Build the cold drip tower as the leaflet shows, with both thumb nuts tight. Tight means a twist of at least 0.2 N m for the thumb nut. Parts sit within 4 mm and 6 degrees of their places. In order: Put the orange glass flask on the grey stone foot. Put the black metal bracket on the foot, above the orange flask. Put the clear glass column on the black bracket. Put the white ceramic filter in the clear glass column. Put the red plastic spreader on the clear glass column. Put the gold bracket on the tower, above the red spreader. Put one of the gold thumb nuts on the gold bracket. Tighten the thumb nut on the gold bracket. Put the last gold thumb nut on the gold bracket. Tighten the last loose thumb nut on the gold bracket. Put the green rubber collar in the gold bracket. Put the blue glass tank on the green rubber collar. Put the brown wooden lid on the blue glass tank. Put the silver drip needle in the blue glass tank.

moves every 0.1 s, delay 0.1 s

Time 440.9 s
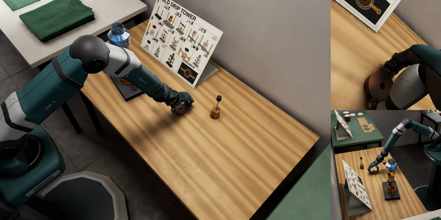C556 R517736415500600500585500552051t515513624i524578625m506578625e451612370

R499485500
R496473503500499500500
R491463507500498500500
R485457511500497500500
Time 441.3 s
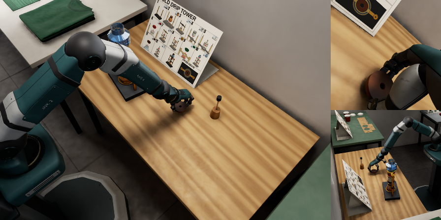C556 R517730416500600500585500553051t515512624i524578625m506578625e449607369

R481456515500496500500
R478456518500495500500
R477456518500495500500
R476456518499494501500
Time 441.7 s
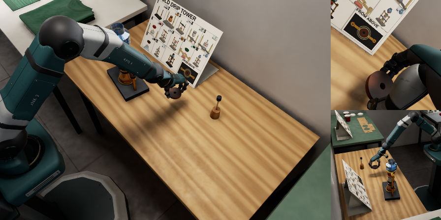C556 R509711421501600500582499558051t515512624i524577625m506578625e438595367

R477457518499494501500
R477458519500495501500
R476457519500495500500
R476456519500494500500
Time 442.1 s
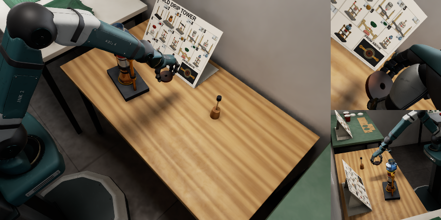C556 R499692429500600500577500564051t515512624i524577625m506578625e426585364

R476457519500494500500
R477458519500495501500
R477457519500495501500
R477457519500494500500
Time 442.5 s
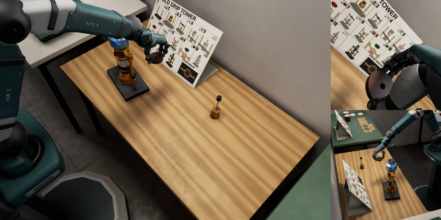C556 R489673437500600500571500571051t515512624i524577625m506578625e416578359

R476457518500494500500
R475458519500494501500
R473460520500494501500
R468467521500493500500
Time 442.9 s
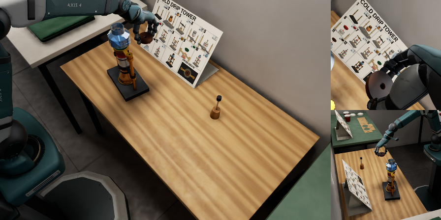C556 R479655444500600500564500577051t515512624i524577625m506578625e409575356

R461478522500491500500
R458492522500491500500
R458505520500491501500
R464510516500493501500
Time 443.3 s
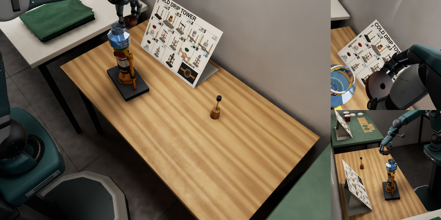C556 R464645454501600500554500584051t515512624i524577625m506578625e403573355

R473509511500495501500
R484506506500497500500
R493503503
hold
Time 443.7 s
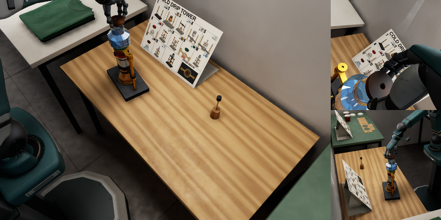C556 R452648458500600499547500588051t515512624i524577625m506578625e401573356

hold
hold
R499504500
R498508500501500500500
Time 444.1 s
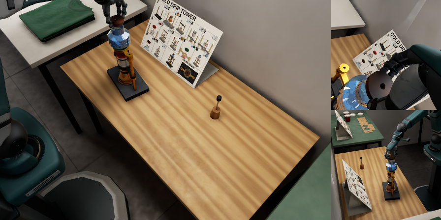C556 R452649459500600500547500588051t515512624i524577625m506578625e401573356

R499509500
R500508500
R500508500
R500507500
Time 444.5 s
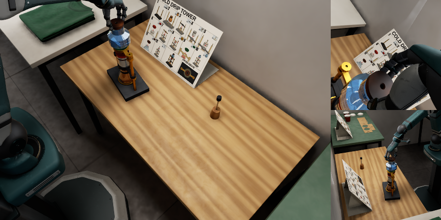C556 R452652459500600500547499588051t515512624i524577625m506578625e401573357

R500504500
hold
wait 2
Rt500507499i499497500m500496499
Rt500501500i500499500m500499500
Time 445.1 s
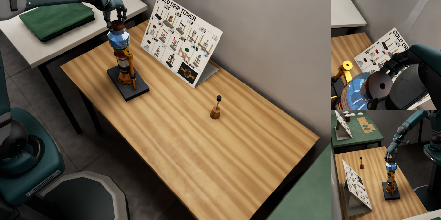C556 R451654459500600500547499588051t515512624i524577625m506578625e402574357

Rt500498500i500502500m500502500
Rt500496500i500504500m500504500
Rt500491500i500511500m500512500
Ri500510500
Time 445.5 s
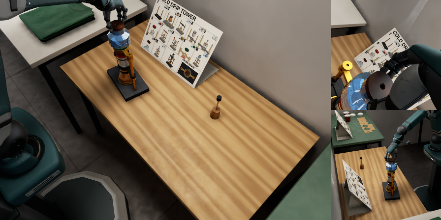C556 R451654459500600500547499588055t515510624i524579625m506580626e402574357

Rt500496500m500507500
hold
Rt500501500
Rt500501500
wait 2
R500490500
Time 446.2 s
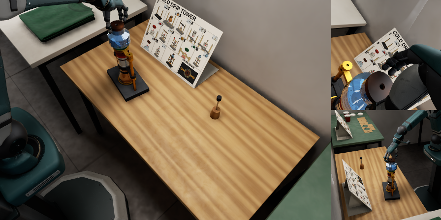C556 R451654459500600500547499588071t515504624i524589625m506590626e402574357

R503481498
R516482491500503500500
R531491484500507500500
R541503480500509500500
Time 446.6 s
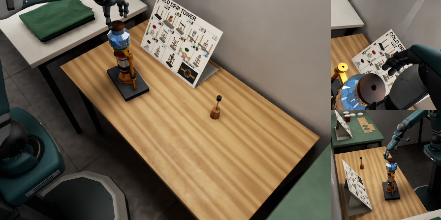C556 R454648457501600500549499587071t515504624i524589625m506590626e401573356

R544513478500510500500
R545518477500510500500
R545519476499510500500
R545519476500509500500
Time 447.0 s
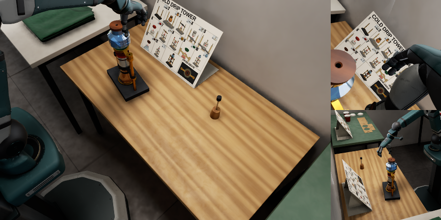C556 R472652448500600500561500579071t515504624i524589625m506590626e406574356

R545519476500509499500
R546519476500509499500
R546519476500509500500
R545519476500509500500
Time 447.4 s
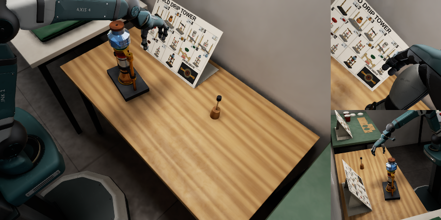C556 R491661439500600500571500570071t515504624i524589625m506590626e414577358

R545520476500508499500
R544521476500508499500
R544521477500508500500
R544523478500507500500
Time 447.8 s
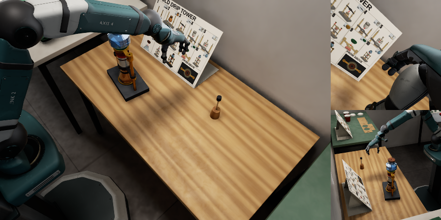C556 R510669429500600500580500560071t515504624i524589625m506590626e425582359

R544524479500507499500
R543524480500506499500
R543524480500506499500
R543525480500506499500
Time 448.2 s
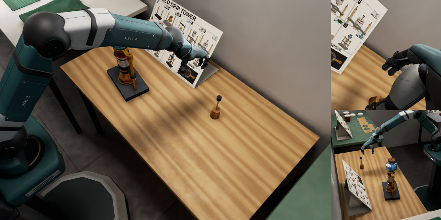C556 R529680420500600500586500551071t515504624i524589625m506590626e437591361

R543525481500506499500
R540523482500506500500
R536521484500505500500
R528516487500503499500
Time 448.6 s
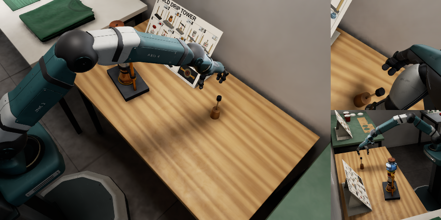C556 R547690412499600500590501543071t515504624i524589625m506590626e450603361

R518511491500502499500
R509505496
hold
hold
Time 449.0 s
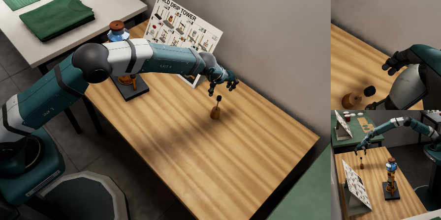C556 R555696408499600500592501540071t515504624i524589625m506590626e455611361

hold
hold
R501508500t500506500i499493500m500494500
R501516500501501499500t500512500i499487500m500488500
R501519500t500512500i500487500m500488500
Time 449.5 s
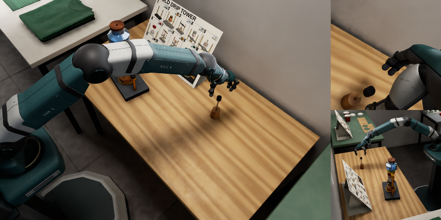C556 R556697408500600500592500540069t515505624i524588625m506589626e456611361

R501518500500500500500t500510500i500495500m500493500
R500517500t500503500i500496500m500494500
R500514500t500502500
R500508500t500499500i500499500m500499499
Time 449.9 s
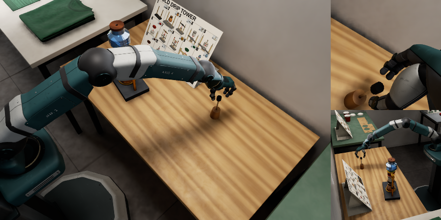C556 R556705408500600500592500540045t515517624i524577625m506577626e458615362

Rt500505499i500498500m500497499
Rt500501500i500499500m500499500
Rt500505500i500498500m500497500
Rt500504500i500495500m500495500
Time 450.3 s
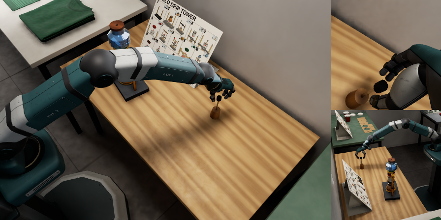C556 R556707408500600500592500540040t515519624i524574625m506573625e458616362

Rt500511500i500489500m500488500
Rt500511500i500489500m500489500
Rt500510500i500488500m500488500
Rt500509500i500495500m500495500
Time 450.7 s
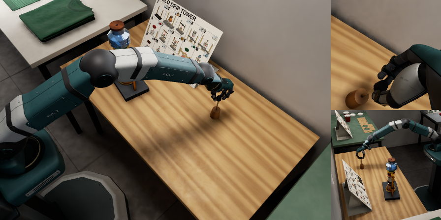C556 R556707408500600500592500540019t515530624i524563625m506562625e458616362

Rt500498500i500495500m501500500
Rt500502499i500499500m500499499
Rt500506498i499497499m500496498
Rt501510497m499495498
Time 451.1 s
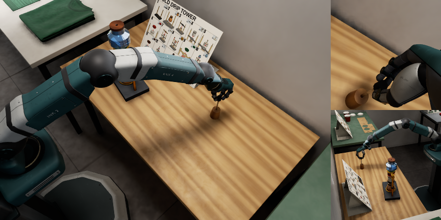C556 R556707408500600500592500540016t515530625i524560626m507561625e458616362

Rt501507498m500496499
Rt501508498i500497499m500495499
hold
Ri500496499m500495498
Rt500508498
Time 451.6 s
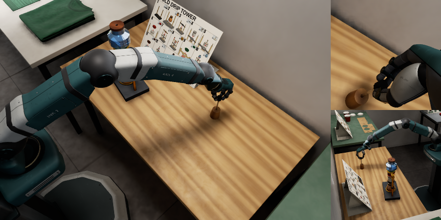C556 R556707408500600500592500540014t516531624i524560625m507560626e458616362

Ri499496499
R500498500t500509498
R500489500
R500477500
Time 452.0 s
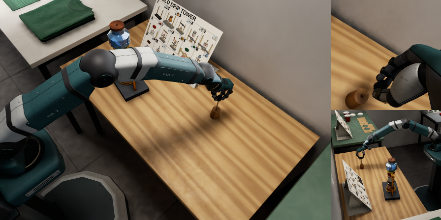C556 R556707408500600500592500540014t516531624i524559625m507559625e458616362

R499463500
R497454501t500510497m499495498
R488452506500498500500
R477455511500497500500i499496498
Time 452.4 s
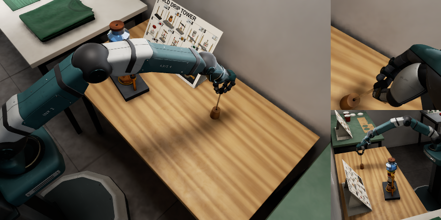C556 R556692409500600500592499540013t516531624i524559626m507559626e454609360

R469460515500496500500t501510497i499495498m500494497
R464464518500495500500
R462466519500494501500m500494498
R462466519499494501500
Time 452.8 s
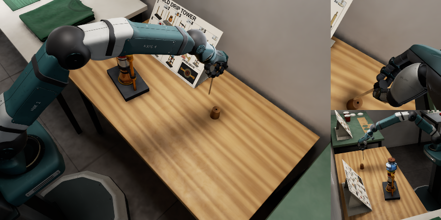C556 R544674415501600501589498545013t516532624i524559625m506559625e443596360

R462465520500494501500
R462466520500494501500
R461466520500494500500
R461467520500493500500
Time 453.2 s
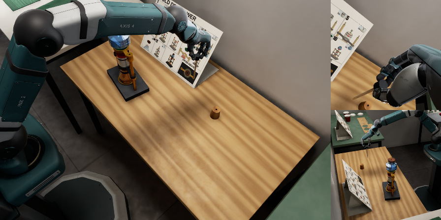C556 R527659423501600500585499553013t516532624i524559625m506559626e431586358

R461466520500493501500
R462466520500494501500
R462466521500493501500
R462466521500493500500
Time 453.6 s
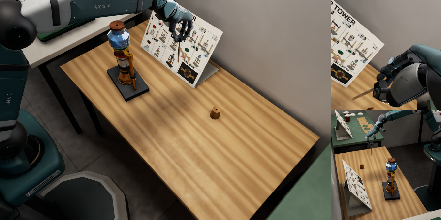C556 R511644431501600501579499561013t516532624i524559625m506559626e420579356

R462466520500493500500
R461465520500493500500
R461466520500492500500
R461467521500492501500
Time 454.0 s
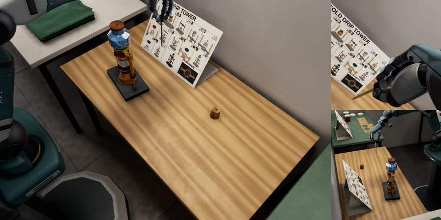C556 R494629439501600501572498570013t516532624i524559625m506559626e412575354

R460468521500492501500
R458472521500492501500
R454480521500491500500
R452490522500490500500
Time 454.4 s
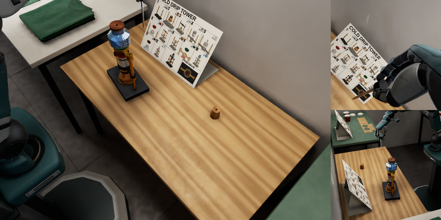C556 R477615448501600501563499578013t516532624i524559625m506559626e406573354

R453502522500490500500
R457510519500491501500
R466511514500494501500
R477508510501496501500
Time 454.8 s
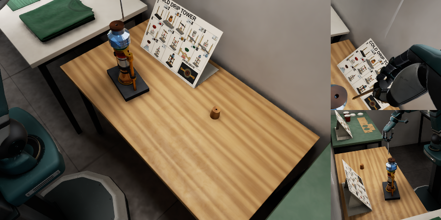C556 R458615456501600501551499586013t516532624i524559625m506559626e401572353

R488504506501498500500
hold
R498500500
hold
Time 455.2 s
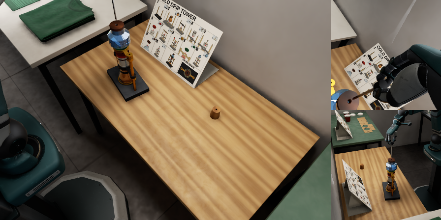C556 R452617459501600502548498588013t516532624i524559625m506559626e399572353

hold
R500504500500499500500
R499508499500499499500
R499509499500499499500
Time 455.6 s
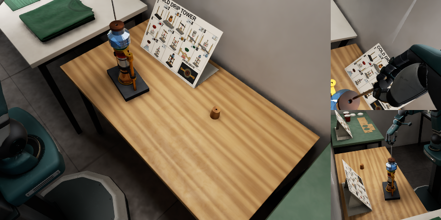C556 R452618459501600501547498588013t516532624i524559625m506559626e399572353

R500508499
R500507500
R500506500
R500503500
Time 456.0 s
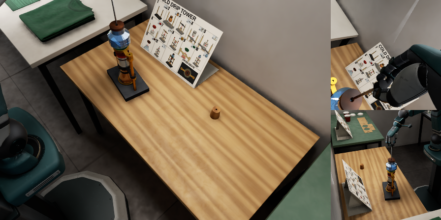C556 R452622458502600502546498589013t516532624i524559625m506559626e399572352

R500501500
hold
hold
R500504500
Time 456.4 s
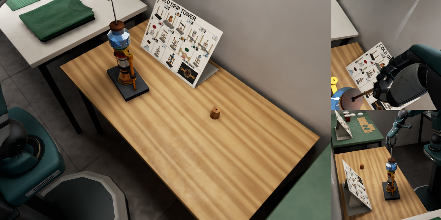C556 R452623458502600501546498589013t516532624i524559625m506559626e399572352

R500509500
R500516500
R500521500
R500523500
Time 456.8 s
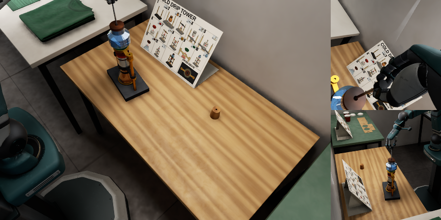C556 R452628458502600502546498589013t516532624i524559625m506559626e399572352

R501524500
R501524500
R500524499
R500524499
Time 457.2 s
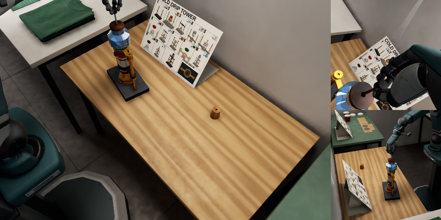C556 R452638459502600501546498589013t516532624i524559625m506559626e399572353

R500523500
R500518500
R500514500
R500510500
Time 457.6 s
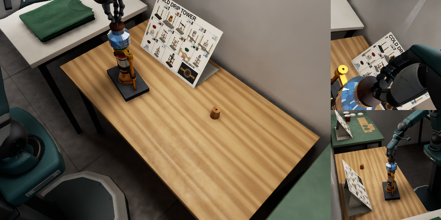C556 R452647459502600501546498589013t516532624i524559625m506559626e400573355

R500508500
R500505500
hold
Rm500494497
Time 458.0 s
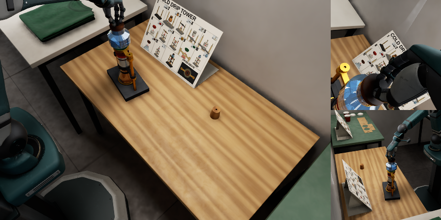C556 R452651459502600501546498589013t516532624i524559625m506559626e401573356

hold
Rt500507498i499497499m500495498
Rt500503500i500499500m500499500
Rt500499500i500501500m500501500
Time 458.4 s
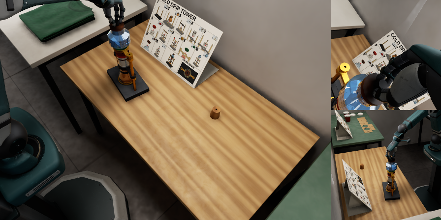C556 R452651458502600501546498589013t516531624i524559625m506559625e401573356

Rt500497500i500503500m500503500
Rt500495500i500505500m500505500
Rt500489500i500513500m500514500
Rt500492500i500510500m500511500
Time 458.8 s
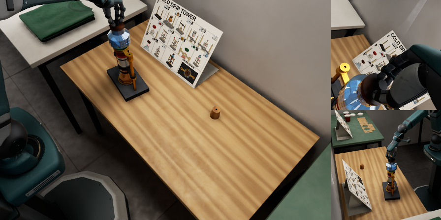C556 R452650458502600502546498589021t516527625i524563625m506563626e401573356

Rt500495500
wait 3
Rt500501500
hold
hold
R500491500t500489500i500512500m500511500
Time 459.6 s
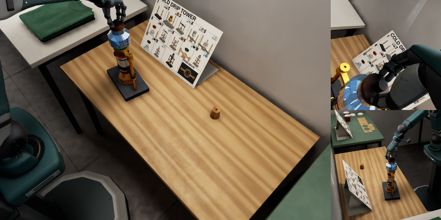C556 R452650458502600501546498589037t515521625i524572625m506573626e401573356

R499483498t500476500i500524500m500523500
R496477491t500468499i500532499m500532500
R491475482m500524499
R488478476499501501500
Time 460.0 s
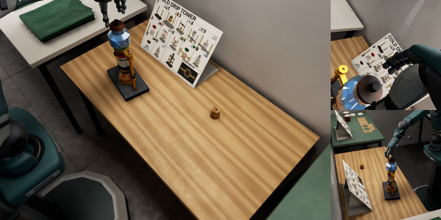C556 R450643456502600502546498589090t515495625i524601626m506599626e399572353

R487482474t500496499
R490488479499501501500
R494493486499501501500
R497497494
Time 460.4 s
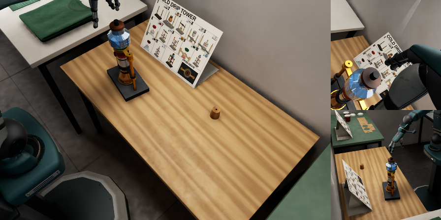C556 R445636446501600501548499588096t515488623i524605624m506607625e394569342

hold
R500500500
hold
hold
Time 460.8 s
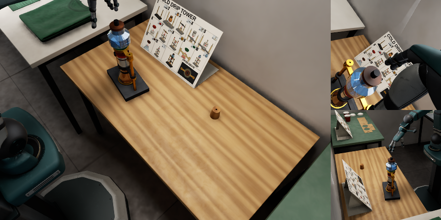C556 R445635445500600501548499588096t515488623i524605624m506607625e393569341

hold
hold
hold
hold
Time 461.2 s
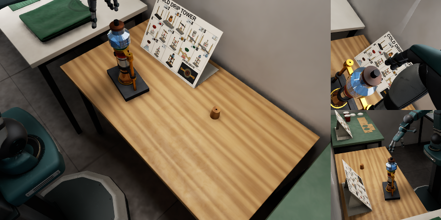C556 R445635445500600500548500588096t515488623i524605624m506607625e393569341

done
